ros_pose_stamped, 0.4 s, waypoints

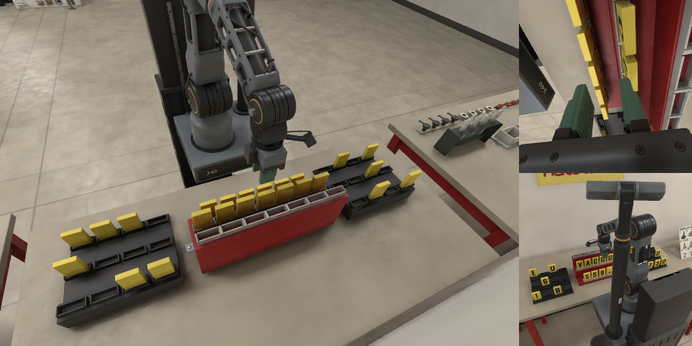R 378 34 190, 1 -1 -100, 100 -4 1, 32. Base. Camera 730 -173 658, -57 32 -76, 42 91 6
pose: {position: {x: 0.3779, y: 0.0342, z: 0.1899}, orientation: {x: 0.719, y: 0.695, z: -0.001, w: 0.006}}
gripper: {position: 0.0321}
base: {forward: 0.0000, left: 0.0000, turn_left: 0.000}

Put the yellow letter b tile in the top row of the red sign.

pose: {position: {x: 0.3538, y: 0.1815, z: 0.1605}, orientation: {x: 0.719, y: 0.695, z: 0.002, w: 0.003}}
